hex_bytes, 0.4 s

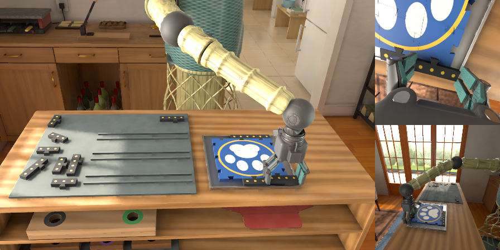R 319 693 798, -1 100 -1, 100 1 3, 94. Base. Camera 725, 1 53 85, 100 -2 0

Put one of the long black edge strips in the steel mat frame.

8037FC8358008008003D2800800800
